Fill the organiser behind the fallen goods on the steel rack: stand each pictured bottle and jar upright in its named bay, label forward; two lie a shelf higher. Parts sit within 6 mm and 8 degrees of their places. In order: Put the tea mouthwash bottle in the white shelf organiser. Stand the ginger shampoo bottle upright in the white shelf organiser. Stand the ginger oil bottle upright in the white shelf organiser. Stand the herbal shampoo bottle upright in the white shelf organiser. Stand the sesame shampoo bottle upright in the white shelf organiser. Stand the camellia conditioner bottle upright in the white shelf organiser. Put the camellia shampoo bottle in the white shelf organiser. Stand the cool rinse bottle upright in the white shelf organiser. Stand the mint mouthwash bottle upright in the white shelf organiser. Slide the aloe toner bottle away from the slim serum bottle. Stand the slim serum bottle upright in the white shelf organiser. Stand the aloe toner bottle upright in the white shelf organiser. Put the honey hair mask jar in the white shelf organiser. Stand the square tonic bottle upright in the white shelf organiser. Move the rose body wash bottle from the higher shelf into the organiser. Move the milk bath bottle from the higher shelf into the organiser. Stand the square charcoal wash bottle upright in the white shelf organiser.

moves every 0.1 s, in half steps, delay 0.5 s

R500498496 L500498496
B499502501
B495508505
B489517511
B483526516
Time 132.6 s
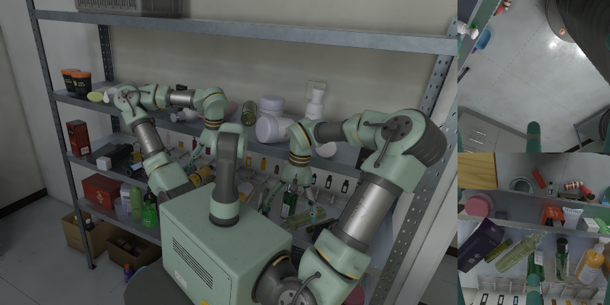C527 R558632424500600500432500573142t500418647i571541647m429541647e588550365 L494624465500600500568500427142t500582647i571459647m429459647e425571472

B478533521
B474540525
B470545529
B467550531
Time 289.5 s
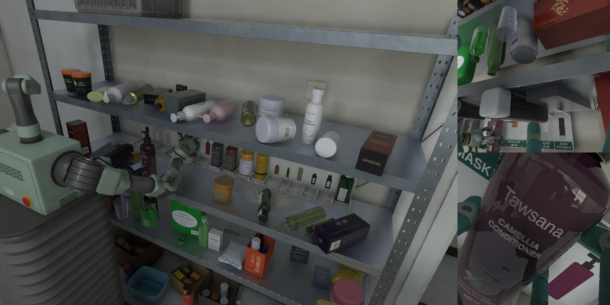C527 R458671631521502598598498479064t500441646i517525642m479524643e440674503 L286689573542585531414527544142t500582647i571459647m429459647e208651509

R502500496497502497500
R502504496
R502506496
R500506496
R498506495
R500506496
R500506496
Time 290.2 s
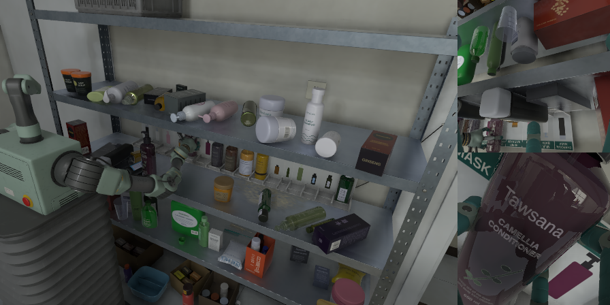C527 R458672632521502598598497479064t500441646i517525642m479523643e440674503 L286689573542585531414527544142t500582647i571459647m429459647e208651509

R500506496
R498504495
R500504496
R500502494
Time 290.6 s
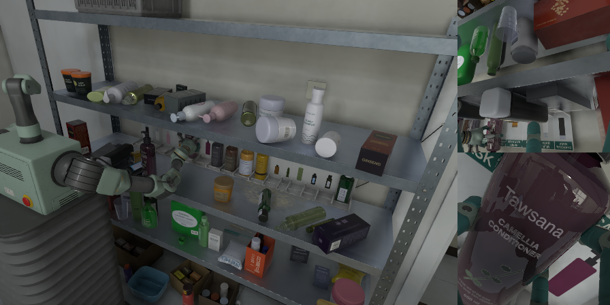C527 R458674632522503598598495479064t500441646i517525642m479523643e439675503 L286689573542585531414527544142t500582647i571459647m429459647e208651509

R500502494499500502500
R500492496t500535495i487477491m518478489
hold
hold
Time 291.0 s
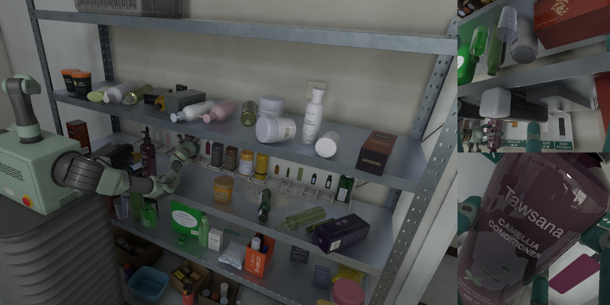C527 R458676632522503598598495479064t500441646i517525642m479523643e437676503 L286689573542585531414527544142t500582647i571459647m429459647e208651509

hold
hold
hold
R500496494t500532496i489481493m516481491
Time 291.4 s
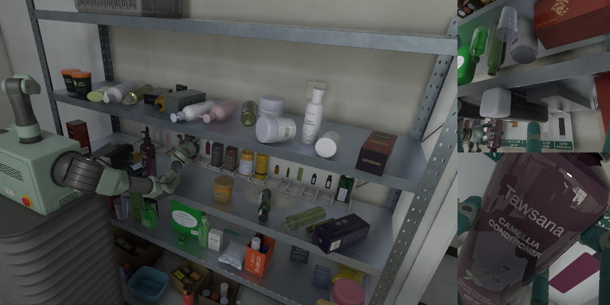C527 R458677631521503598598496479064t500441646i517525642m480524643e437676503 L286689573542585531414527544142t500582647i571459647m429459647e208651509

Rt500518500i504489501m501491500
Rt500500502i527503506m477505505
R500494496t500492501i539510505m465511504
Rt500492500i542511501m461512500
Rt500493499i532509496m474507497
Rt500498499i513502497m491501498
Ri500498500m500499500
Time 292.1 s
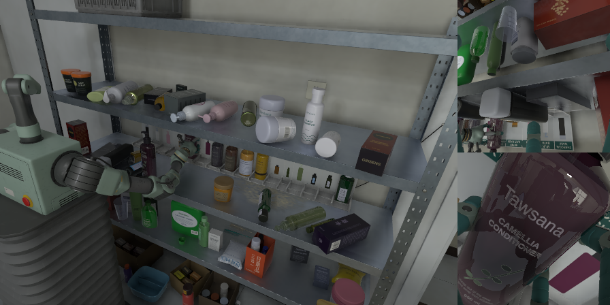C527 R458677632521503598598496479065t500441646i517526642m479524643e437676503 L286689573542585531414527544142t500582647i571459647m429459647e208651509

R502500496502500501500i494497502m503499501
hold
Rt500500501
R500496496499500502500i499499500
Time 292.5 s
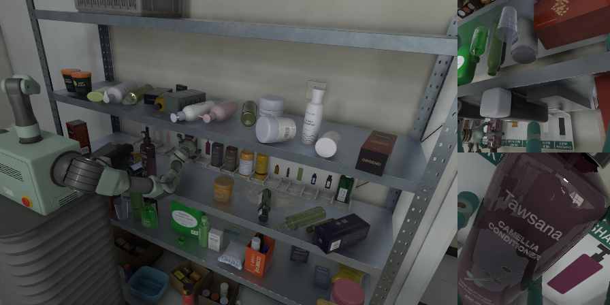C527 R458676631521503598598496479120t500433647i559536646m442535646e437676503 L285689573542585531414527544142t500582647i571459647m429459647e208651509

hold
R502496496
hold
hold
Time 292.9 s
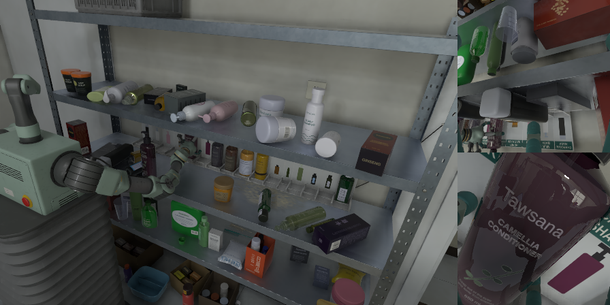C527 R458676631521502598598497479119t500433646i559534647m442534646e437676503 L286689573542585531414527544142t500582647i571459647m429459647e208651509

hold
hold
hold
R502498496
hold
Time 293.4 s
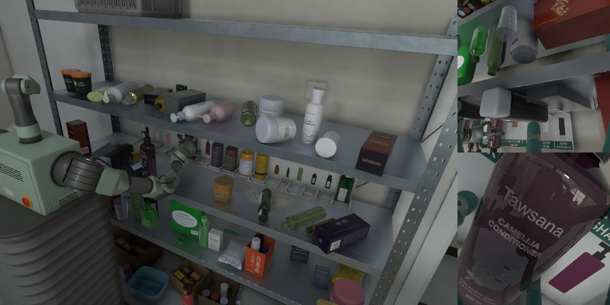C527 R458676631521503598598497479118t500433647i558533647m442534647e437676503 L286689573542585531414527544142t500582647i571459647m429459647e208651509

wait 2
R499498491
R499496487
R498496473
R495496459
R493496443502500494500
R494494430502500486500
R494496411503502473500
R492498395502504460500e525550409
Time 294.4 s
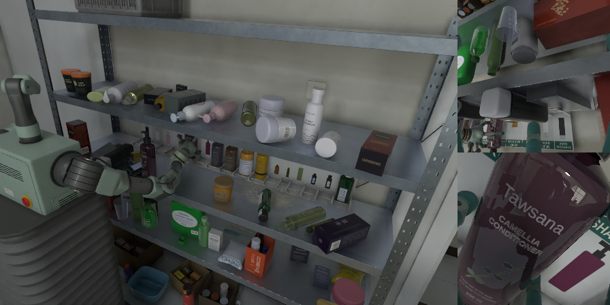C527 R458677631521503598598497479118t500433647i558533647m442534647e438676503 L285689573542585531414527544142t500582647i571459647m429459647e208651509

R491502381499508445500e523552397
R493502378498510436500e522544394
R492504380497512429500
R492502384494512426500
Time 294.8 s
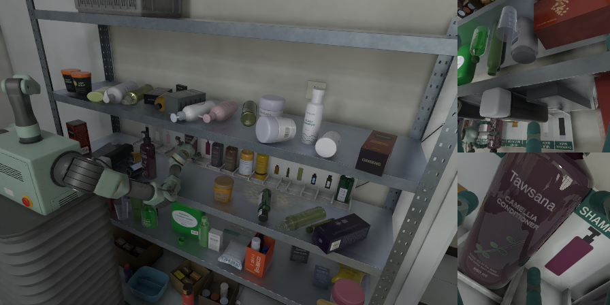C527 R457676622522502598597494479118t500433647i558533647m442534647e441682494 L286689573542585531414527544142t500582647i571459647m429459647e208651509

R491500388492512425500
R491498392490514426500e530502408
R489498396487514427500e534490414
R490496400485514427500e536482420
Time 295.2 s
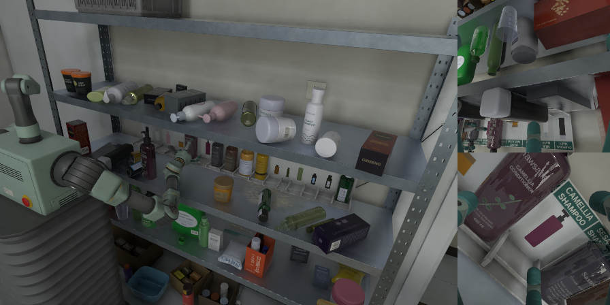C527 R456677602525495597590465475118t500433647i558533647m442534647e446691476 L286689573542585531414527544142t500582647i571459647m429459647e208651509

R491494403484514428500e534476423
R489494407483514428500e535470428
R490494409482516430500e534464434
R491494414480516429500e533462438
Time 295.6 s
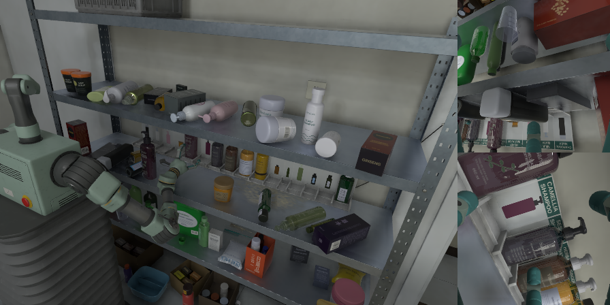C527 R454677582529488595563427472118t500433647i558533647m442534647e450695458 L286689573542585531414527544142t500582647i571459647m429459647e208651509

R493494417477514430500
R496496420477514430500
R498498421475514429500
R499500424475514429500
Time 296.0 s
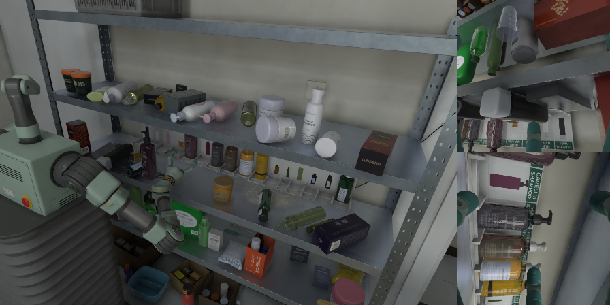C527 R452677565531484594521405477118t500433647i558533647m442534647e457691443 L286689573542585531414527544142t500582647i571459647m429459647e208651509

R499500426475512431500e528446453
R496502427475512431500
R494504426475510429500
R491508427475510429500
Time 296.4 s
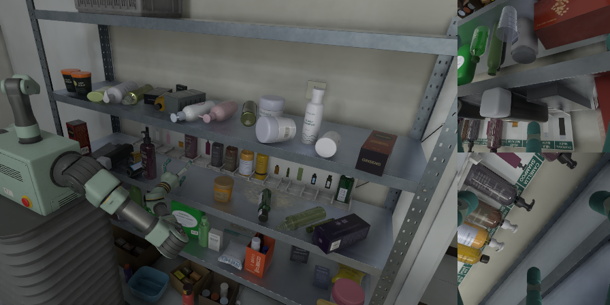C527 R451676550532483593476403491118t500433647i558533647m442534647e463683432 L286689573542585531414527544142t500582647i571459647m429459647e208651509

R485512427475510429500
R481516427477510430500
R479516431478508432500
R481516438481506438500
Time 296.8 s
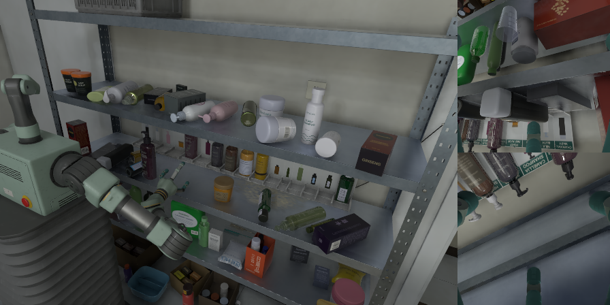C527 R450677536532484593437423509118t500433647i558533647m442534647e467674422 L286689573542585531414527544142t500582647i571459647m429459647e208651509

R484512454485504453500e506476485
R491508470491502470500
R495502485495500485500
hold
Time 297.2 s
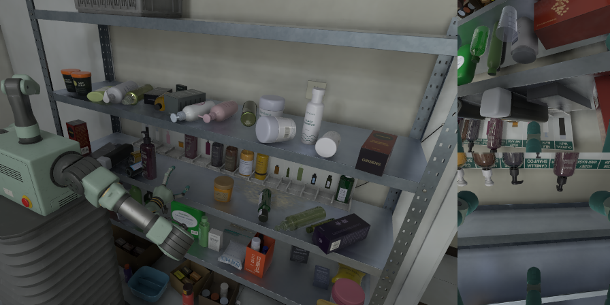C527 R448679523531485594411460523118t500433647i558533647m442534647e469666414 L286689573542585531414527544142t500582647i571459647m429459647e208651509

hold
hold
hold
hold
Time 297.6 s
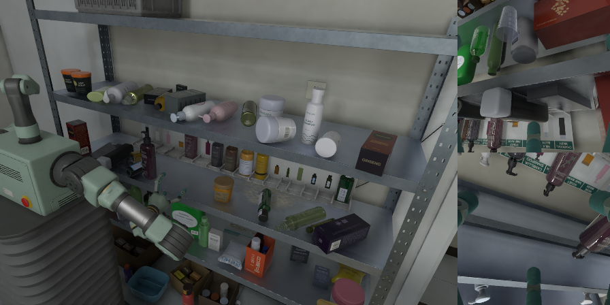C527 R445682515529485595404492528118t500433647i558533647m442534647e470662411 L286689573542585531414527544142t500582647i571459647m429459647e208651509

R500498500
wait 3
B499501500
R499498497 B493506500
B481515499
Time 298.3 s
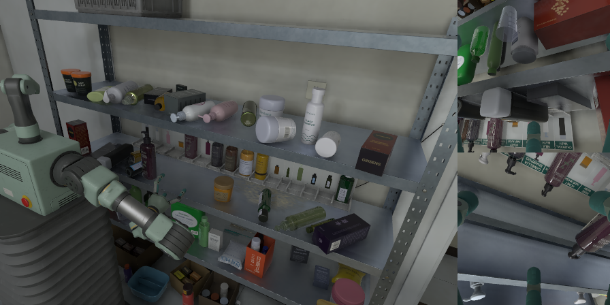C527 R445682514528486595404495528118t500433647i558533647m442534647e470661410 L286689573542585531414527544142t500582647i571459647m429459647e208651509

B469524498
B463530498
B465529498
B472523498
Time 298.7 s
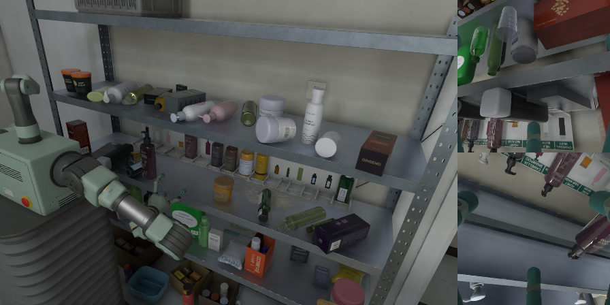C527 R444682514529486595404495528118t500433647i558533647m442534647e470661410 L286689573542585531414526544142t500582647i571459647m429459647e208651509

B484512499
hold
hold
hold
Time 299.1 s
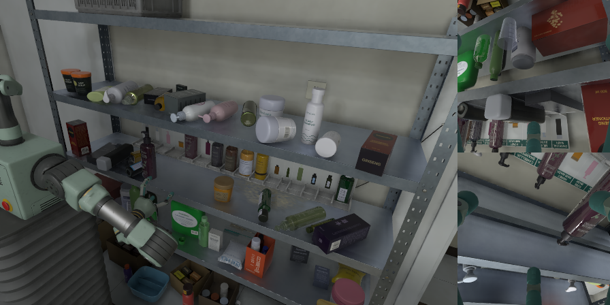C527 R429682506529485595404495528118t500433647i558533647m442534647e456662403 L270689565542585531414526544142t500582647i571459647m429459647e195652502

hold
hold
hold
hold
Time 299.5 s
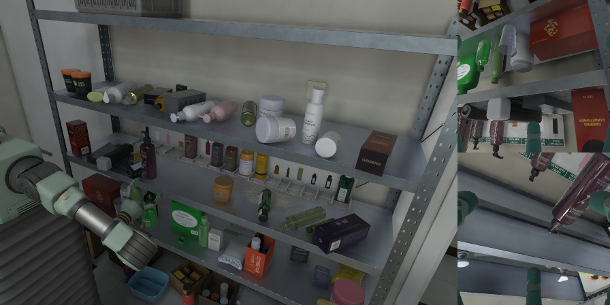C527 R423682503529486595404495529118t500433647i558533647m442534647e447661399 L265689563542585531415526545142t500582647i571459647m429459647e187650501

hold
hold
R504500500
hold
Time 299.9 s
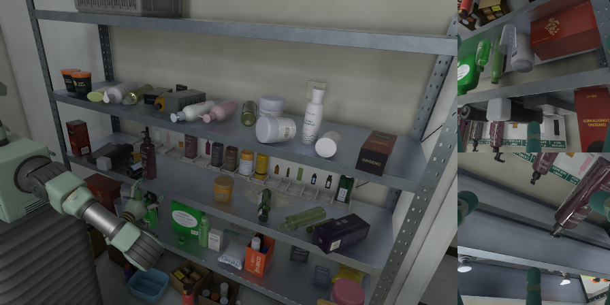C527 R423682503529485595404495529118t500433647i558533647m442534647e448662399 L265689563542585531414527545142t500582647i571459647m429459647e187651500

Ri499500500
R504496495501504498500t500508500i492496500m508495500
R516494494499510497500t500511500i490494500m510494500
R542488492498522495500t500510500i490494500m510494500
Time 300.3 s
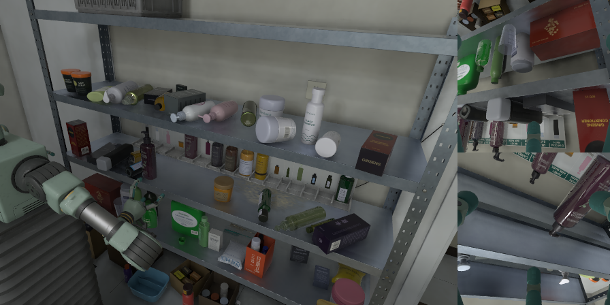C527 R423682503529486595404495529118t500433647i558533647m442534647e447662399 L264689563542585531415527545142t500582647i571459647m429459647e187651500

R570480488496538490500t500507500i496497500m504498500
R593472485494552484500i496498500m504498500
R604466480491562479500t500498500i499499500m501499500
R604458480488568478500t500503500i486492499m514492499
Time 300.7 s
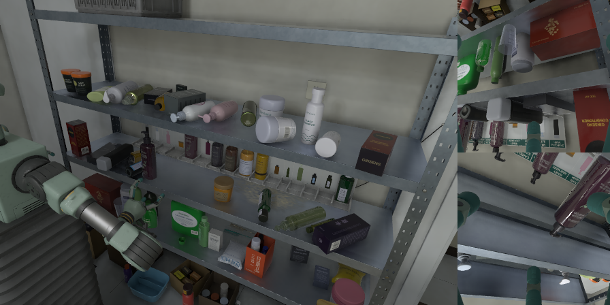C527 R424682503531485594405496531104t500439647i552530647m448530647e447662399 L264689563543585531415527545142t500582647i571459647m429459647e187651500

R596452482486570477500t500500499i499499500m502499500e489544532
R580444486484572476500t500505500i494497500m506497500e484562548
R563440489483570473500t500501500i505503500m495503500e477574564
R535434493479570472500t500501500e468588582
